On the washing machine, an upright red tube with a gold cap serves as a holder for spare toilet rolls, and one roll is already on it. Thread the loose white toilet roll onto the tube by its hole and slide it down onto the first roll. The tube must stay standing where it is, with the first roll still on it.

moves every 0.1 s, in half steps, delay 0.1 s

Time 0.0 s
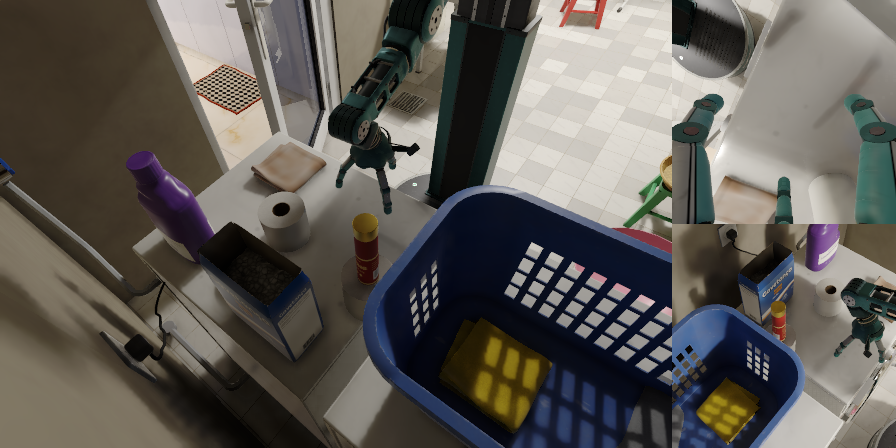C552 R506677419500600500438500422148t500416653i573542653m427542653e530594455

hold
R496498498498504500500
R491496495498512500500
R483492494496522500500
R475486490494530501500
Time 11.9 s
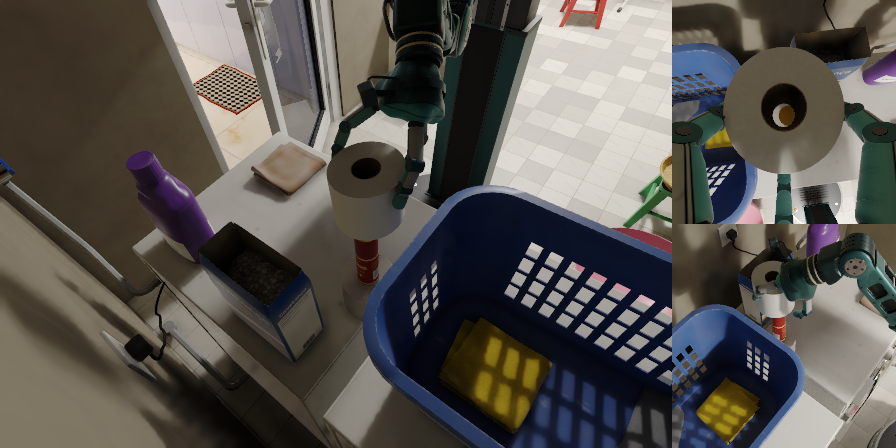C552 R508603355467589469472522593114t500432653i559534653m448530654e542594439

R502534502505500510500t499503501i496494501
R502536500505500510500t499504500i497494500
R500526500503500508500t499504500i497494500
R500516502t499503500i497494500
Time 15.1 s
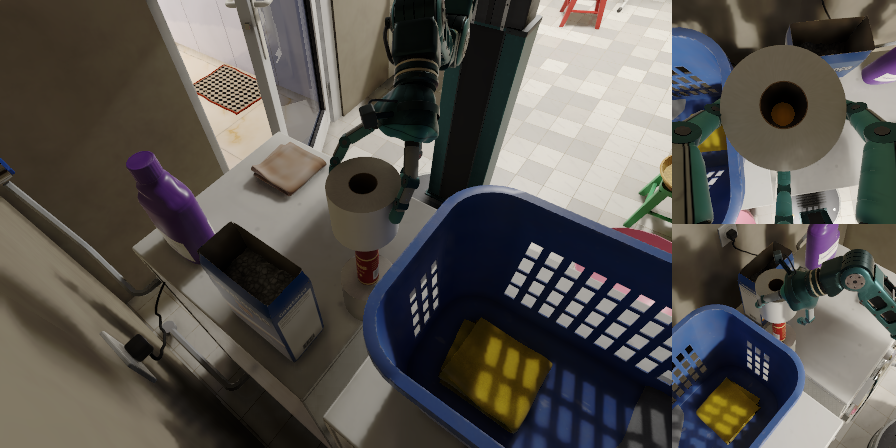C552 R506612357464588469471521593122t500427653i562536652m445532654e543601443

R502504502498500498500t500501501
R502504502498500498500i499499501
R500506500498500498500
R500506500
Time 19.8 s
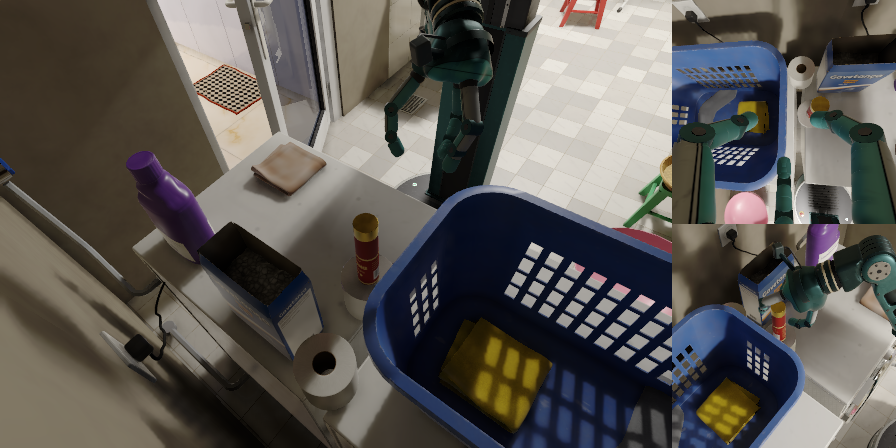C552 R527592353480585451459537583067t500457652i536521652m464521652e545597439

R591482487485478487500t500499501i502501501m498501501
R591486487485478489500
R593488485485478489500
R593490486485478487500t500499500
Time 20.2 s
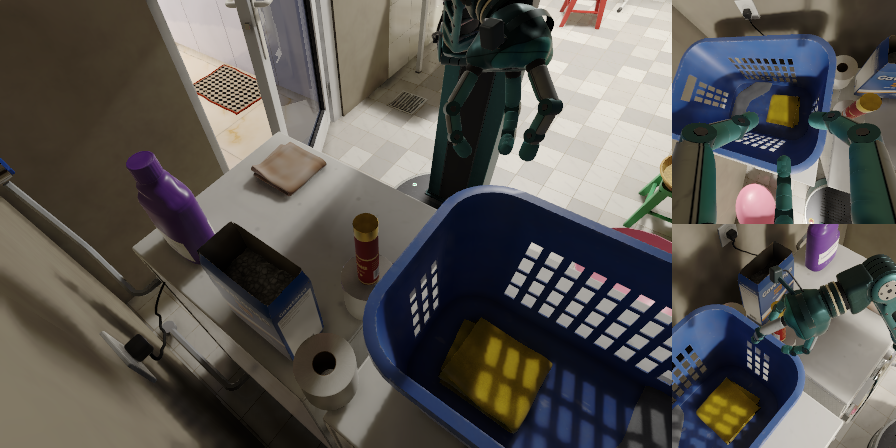C552 R550588349498579439448552568069t500457653i537521653m463521653e553601439

R593490486485476487500
R593492486485476489500
R589494487485478489500
R571496489487484491500
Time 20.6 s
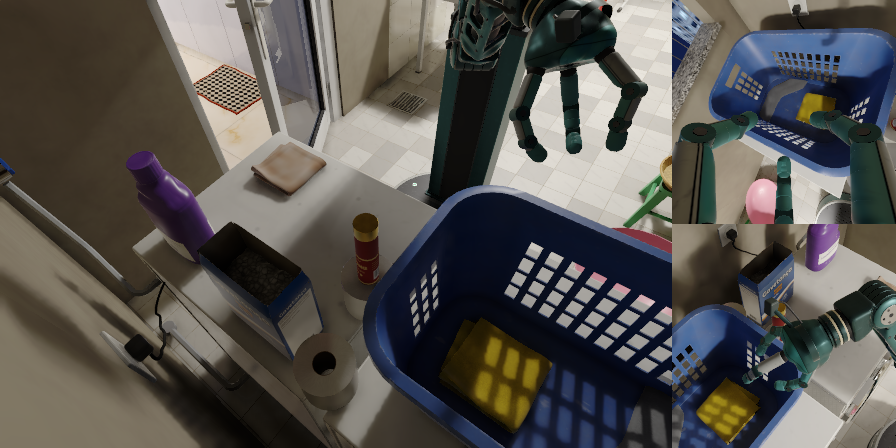C552 R571586346515571431443563552070t500457653i537522653m463521653e560604439

R551496491491488493500
R526498495
hold
R498500500
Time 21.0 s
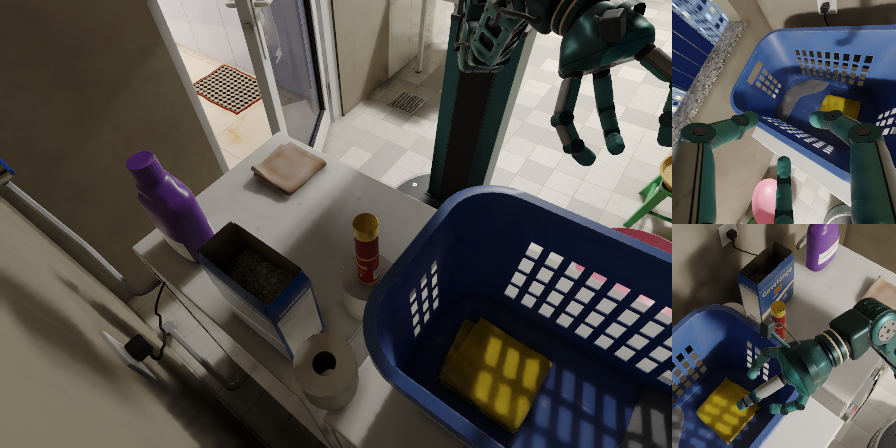C552 R578585344521568429442567547070t500457653i537522653m463521653e562605439

hold
hold
hold
R480504498503500506500t500495500i505503500m495503500
R455510497505500514500t500493500i506503500m494504500
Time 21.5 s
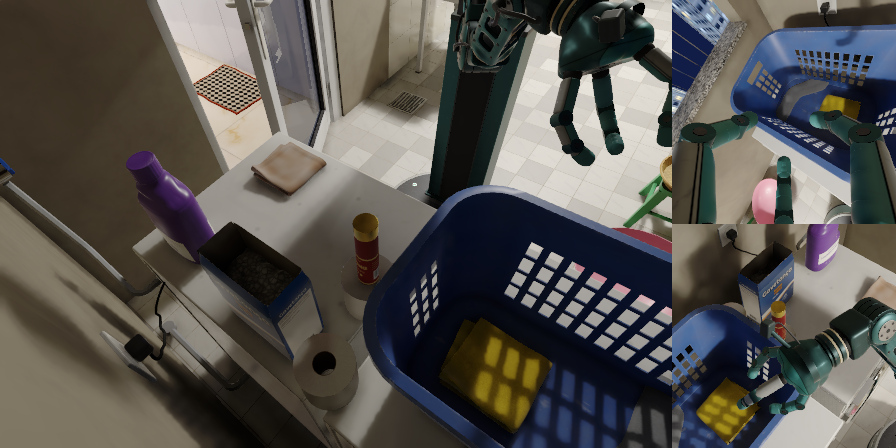C552 R577586344520568430441565547072t500455653i538522653m462522653e561604439

R431516495510500521500
R413522495515502525500
R405524494517502526500
R405528492517502528500
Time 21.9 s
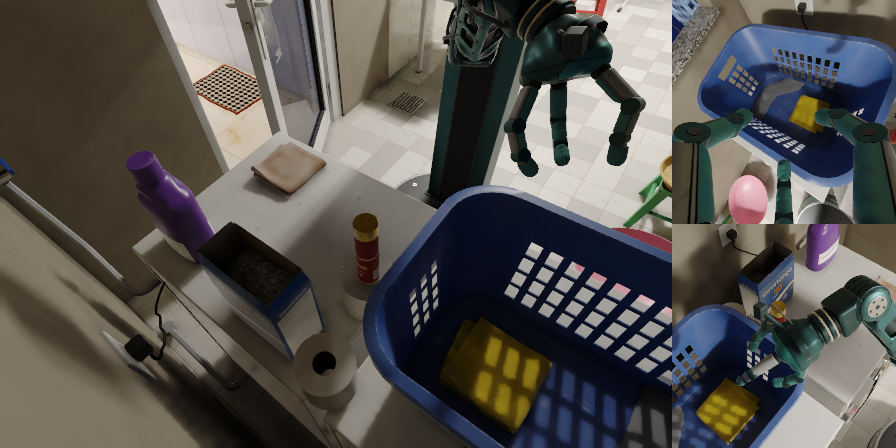C552 R558590343506577437431549553083t500450653i543525653m457525653e554598437

R409530493515502529500
R411534493515502529500
R413540493515502529500
R413546493515502529500
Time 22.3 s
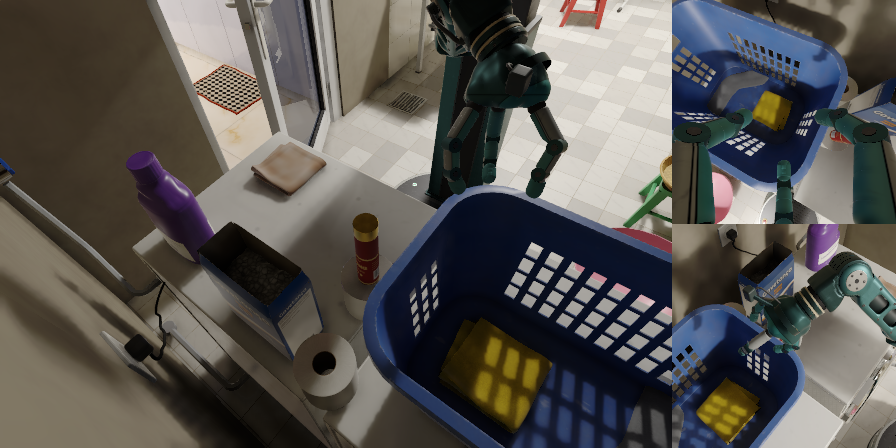C552 R538598342488584447424526559083t500450653i543525653m457525653e548591436

R421554492515502529500
R429560493515502529500
R449556495512502523500
R470542497508502517500
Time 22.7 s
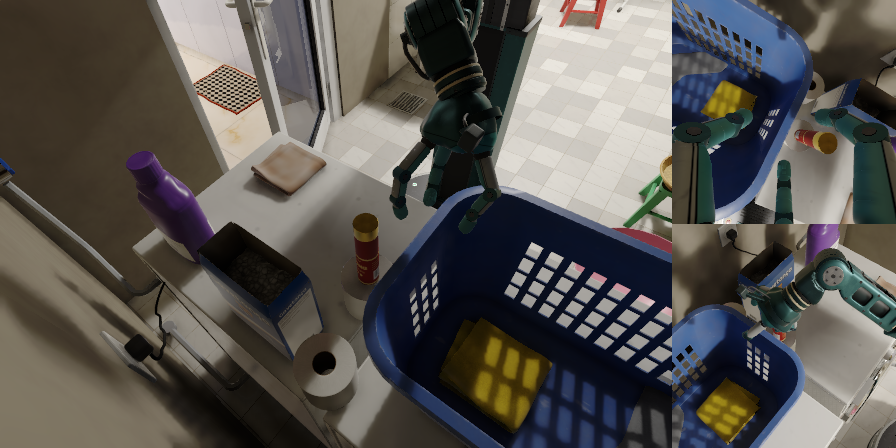C552 R522611341471585457421504562083t500450653i543525653m457525653e545586435

R488522499
R498508500
hold
hold
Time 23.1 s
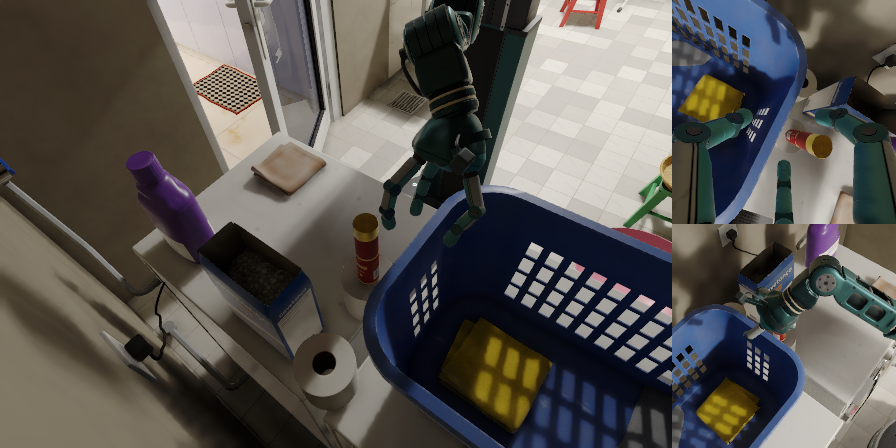C552 R520614341467585458422500562083t500450653i543525653m457525653e545587435

hold
R500500502496500498500t500502500i498499500m502499500
R502498504489502495500t500507499i492495498m508495498
R503498506481502492500t500502500i497498500m503498500
R503498508477502490500i501501500m499500500
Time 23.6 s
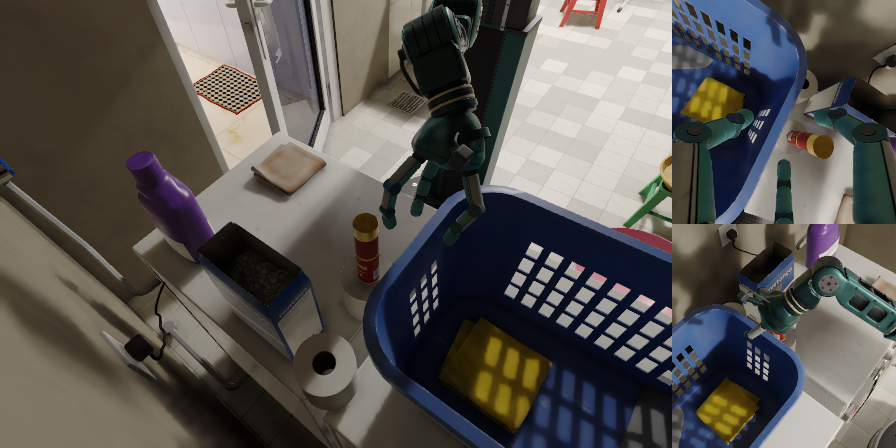C552 R521614341468584455422504562077t500452652i540523652m459523652e545590436

R501498510475502489500
R501496508475502489500
R503498506481502492500
R502500504485500495500
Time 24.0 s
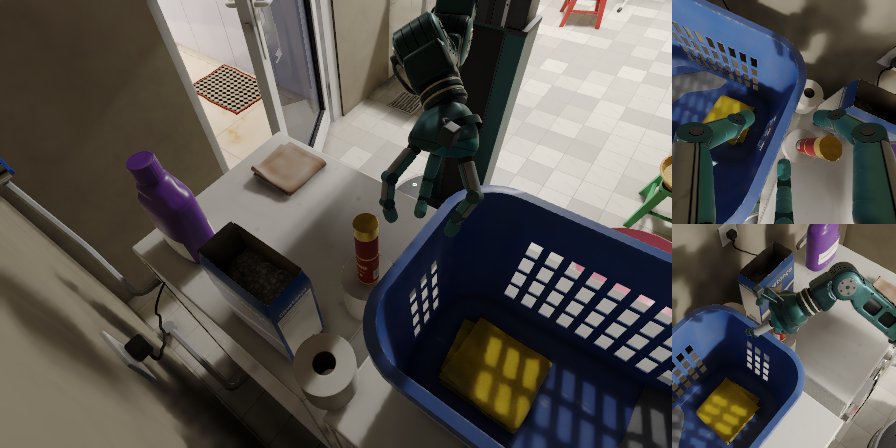C552 R521613343474575439424523561078t500452653i541524652m459524652e544604444

R500500502492500497500
hold
hold
hold
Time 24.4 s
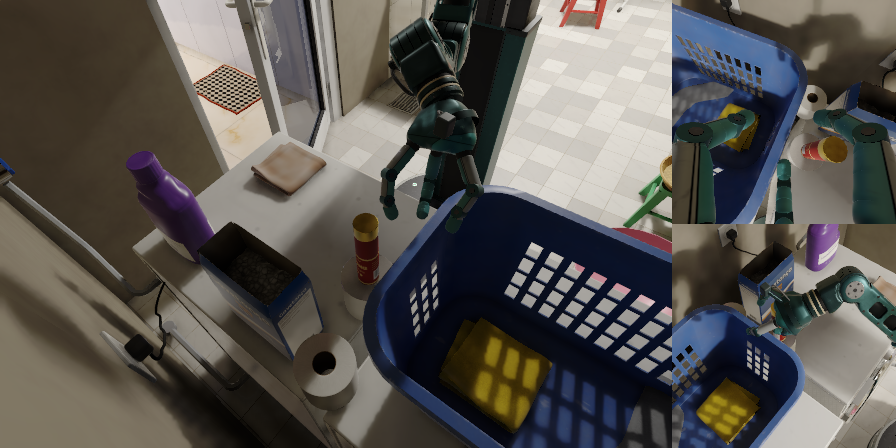C552 R522613343476573436425528560078t500452653i541524652m459524652e544606445

R500504500
R500516500e502516500
R500532500e500534500
R500546500e502546500
R500552500e502548502
